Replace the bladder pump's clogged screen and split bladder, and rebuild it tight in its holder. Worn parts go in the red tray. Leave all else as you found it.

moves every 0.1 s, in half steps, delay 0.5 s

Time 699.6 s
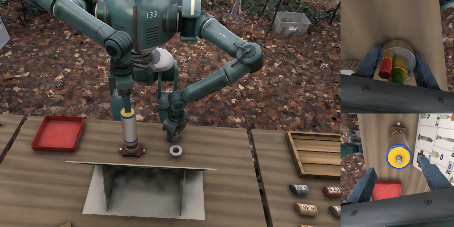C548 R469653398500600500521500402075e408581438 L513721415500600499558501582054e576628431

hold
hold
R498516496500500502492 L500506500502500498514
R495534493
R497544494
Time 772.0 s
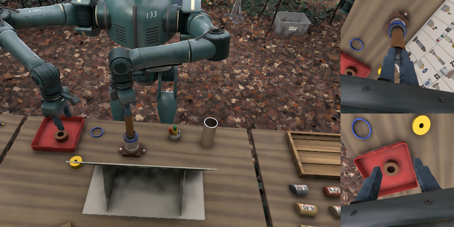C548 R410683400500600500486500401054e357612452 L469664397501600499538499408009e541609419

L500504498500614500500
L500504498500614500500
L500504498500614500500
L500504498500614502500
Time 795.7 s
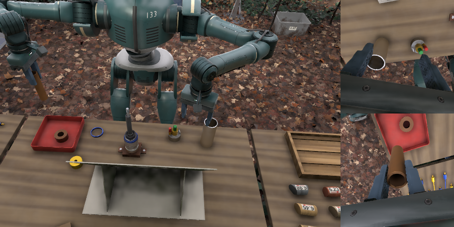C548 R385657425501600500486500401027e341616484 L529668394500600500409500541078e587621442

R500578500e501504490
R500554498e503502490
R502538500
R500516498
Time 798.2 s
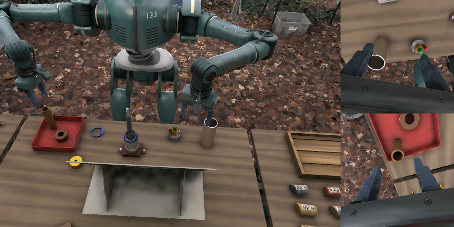C548 R381678426500600500487500401055e340622489 L529668394500600500409500541078e587621441

B499496517
B499493530
B499490542
B498487553
B498485561
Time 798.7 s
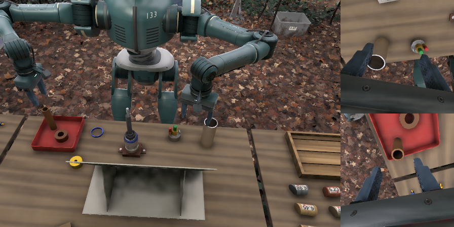C548 R381678426501600500487500401055e340622489 L530668394500600500409500541078e587621441

B498484568
B499483573
B498482577
B498481578
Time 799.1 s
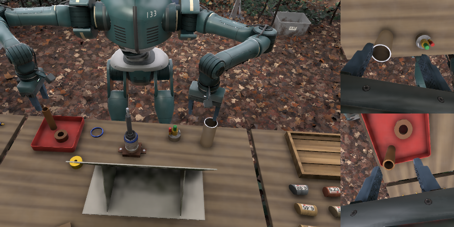C548 R387678417500600500497500400055e339622479 L538668401500600500405500532078e590621451

B498482576
B499483573
B499484568
B498485561
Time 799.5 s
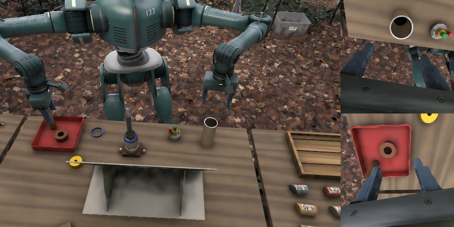C548 R401678402500600501518501402055e342622453 L552668417500600500401500511078e592621477

B498488552
B499490542
B499493530
B499496518
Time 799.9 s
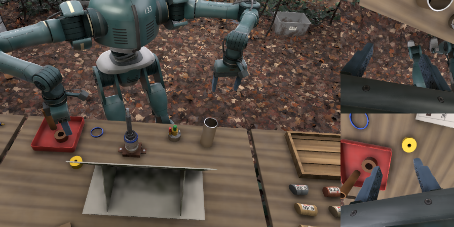C548 R419678389500600501539501408055e350622425 L563668438500600500401500489078e589621505

hold
hold
hold
hold
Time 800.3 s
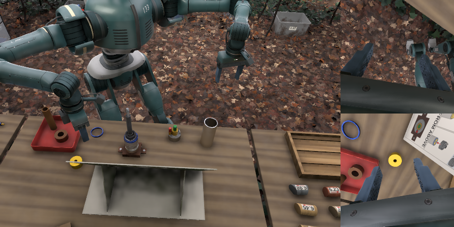C548 R433678383500600501552501415055e360622407 L568668453500600500403500474078e583621525

hold
R499474494502518496500
R496448486503534494500
R488434463503542492500
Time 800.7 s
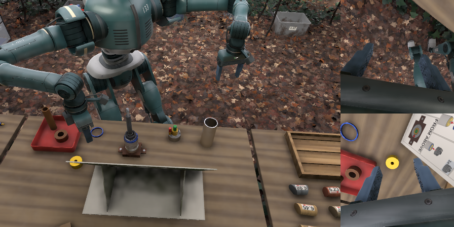C548 R434678382500600501554500416055e362622404 L568668455500600500404500472078e581621528

R480434438503542492500
R474446418503542492500
R471462407503540492500
R470476401501542490500
R468486399501542490500
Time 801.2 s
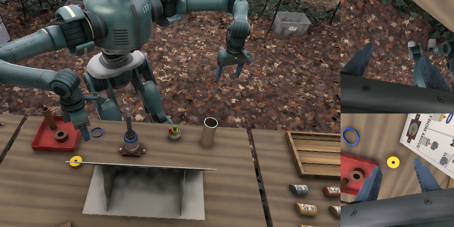C548 R434672381503600501543500410055e361622404 L568668455501600500404500472078e581621528

R467494395499542492500
R467498393497540492500
R467504395497540492500e528486481
R467512395497542492500e534482480
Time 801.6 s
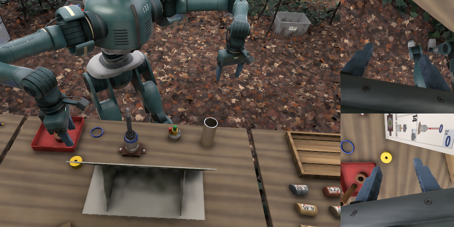C548 R430661367509600502517500401055e362621404 L568668455501600500404500472078e581621528

R469520395495542493500e540488477
R468528397493542493500
R471544405493542493500
R474560415493542493500
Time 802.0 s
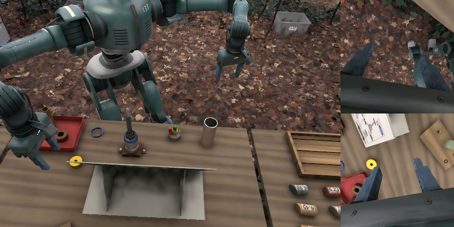C548 R422658345516599499485501401055e366619401 L568668455501600500404500472078e581621528

R480570436493542493500
R487568459493542495500
R493556477491542495500
R497540488491538495500
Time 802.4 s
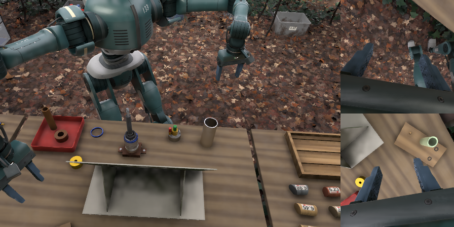C548 R415661323521597491456501410055e374617396 L568668455501600500404500472078e581621528

R500520496496524497500
hold
hold
hold
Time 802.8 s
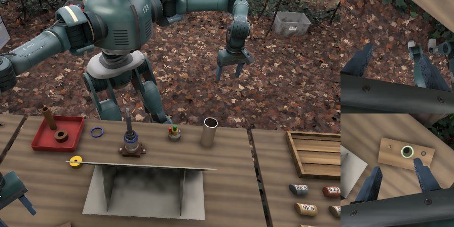C548 R410675307521595479427501431055e381621392 L568668455501600500404500472078e581621528

R502482496
R505462491
R509442489
R510434487
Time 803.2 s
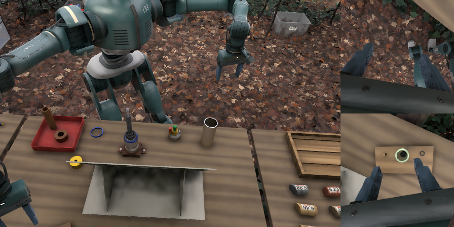C548 R409681305519594472416500446055e378623393 L568668455501600500404500472078e581621528

R510434485
R509442487
R507452489
R505466491
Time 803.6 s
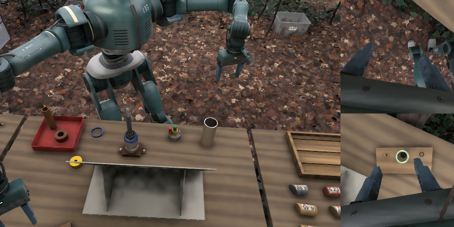C548 R409678305519594472416500446055e379622392 L568668455501600500404500472078e581621528

R503482496
hold
R500500500
hold
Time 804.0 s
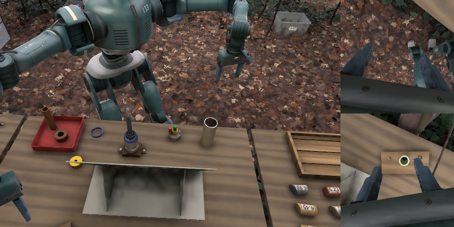C548 R411664302519594472416500446055e385617390 L568668455501600500404500472078e581621528

R498504500500500500488
R495520505
R487538510
R482550514498502500500
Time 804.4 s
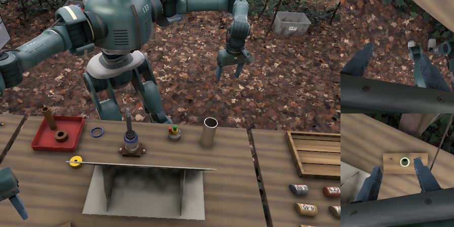C548 R412658300519594472416500446055e388615389 L568668455501600500404500472078e581621528

R480556515
R480560515
R482562514
R489562505e490512503
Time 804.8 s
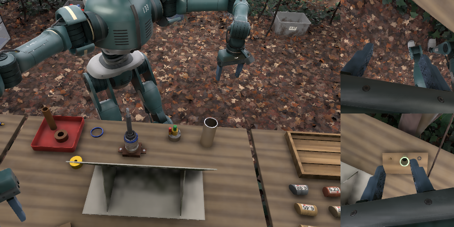C548 R412660301519594472416500446043e387616390 L568668455500600500404500472078e581621528

R498562496
R509562489
R510564485
R512558482
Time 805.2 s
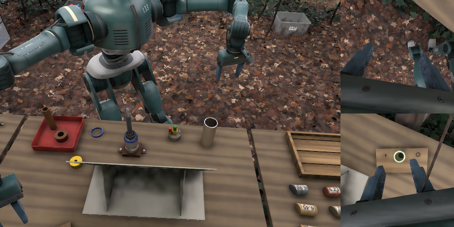C548 R407673304518594471416500446043e379621393 L568668455500600500404500472078e581621528

R510554483
R509540487
R505526493
R502512496
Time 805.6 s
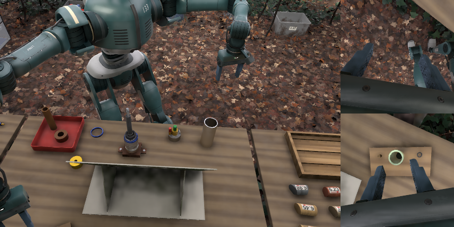C548 R407687303518594471416500446043e379624392 L568668455501600500404500472078e581621528

R500504498
hold
R500498500500500500483
R500500500
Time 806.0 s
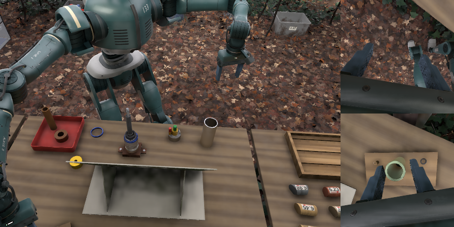C548 R409697300518594471416500446043e387630389 L568668455501600500404500472078e581621528

R500500500
hold
hold
hold
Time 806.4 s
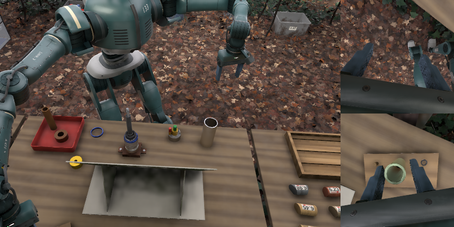C548 R409698300518594471416500446042e389631389 L568668455501600500404500472078e581621528

hold
hold
hold
R500498498
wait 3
R500482500
R500460500
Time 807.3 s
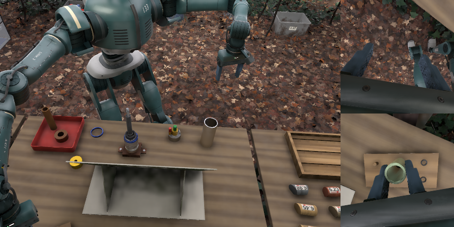C548 R409698300518594471416500446027e389631389 L568668455501600500404500472078e581621528

R500432500
R500414502
R498400500
R500392500
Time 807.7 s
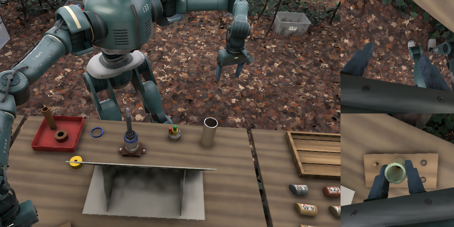C548 R409698299518594471416500446027e389631388 L568668455501600500404500472078e581621528

R500390500
R502390502
R504392503
R507392507
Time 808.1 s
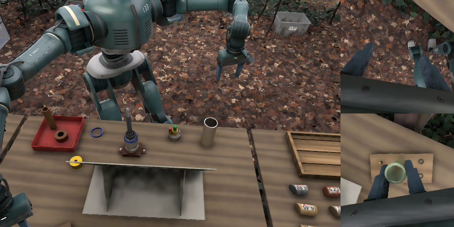C548 R409685299518594471416500446027e386625389 L568668455501600500404500472078e581621528

R516394518
R525398527
R537408540e492454515
R546420551
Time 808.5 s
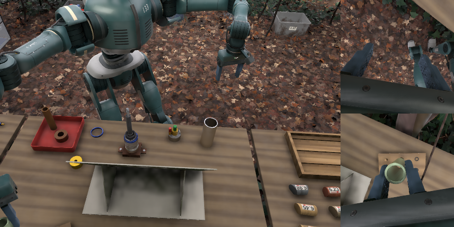C548 R409664300518594471416500446027e387616390 L568668455501600500404500472078e581621528

R556434564
R563448571
R570466576
R572480578
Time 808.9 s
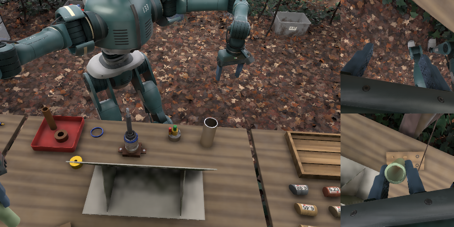C548 R413638303518594471416500446027e390607391 L568668455501600500404500472078e581621528

R574490580
R574496582
R576500582e500488504
R576500582
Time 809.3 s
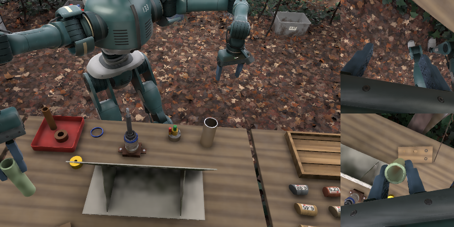C548 R425623316518594470415499447027e384601395 L568668455501600500404500472078e581621528

R576500582
R574502582
R574502582
R574500582e534472500
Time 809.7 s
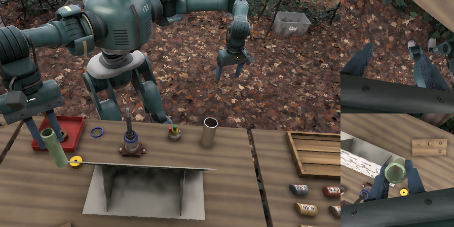C548 R438620331518594470415499447027e381600397 L568668455500600500404500472078e581621528

R574500582
R574500582
R574500582
R574500582
